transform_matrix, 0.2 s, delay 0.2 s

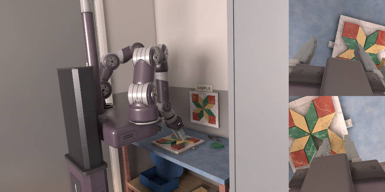R 391 -75 77, 46 -6 -89, -12 -99 1, 37. L 440 116 114, 48 2 -88, 5 -100 0, 94. Base. Camera -479 -927 527, 59 79 -16, 79 -61 -8
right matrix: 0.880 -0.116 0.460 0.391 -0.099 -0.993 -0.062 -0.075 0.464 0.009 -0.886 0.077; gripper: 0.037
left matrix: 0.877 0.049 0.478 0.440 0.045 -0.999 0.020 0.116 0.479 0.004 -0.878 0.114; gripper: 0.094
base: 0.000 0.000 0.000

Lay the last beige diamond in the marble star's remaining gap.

right matrix: 0.889 -0.009 0.458 0.394 -0.009 -1.000 -0.002 -0.018 0.458 -0.002 -0.889 0.062; gripper: 0.027
left matrix: 0.885 0.084 0.458 0.412 0.073 -0.996 0.041 0.167 0.460 -0.002 -0.888 0.122
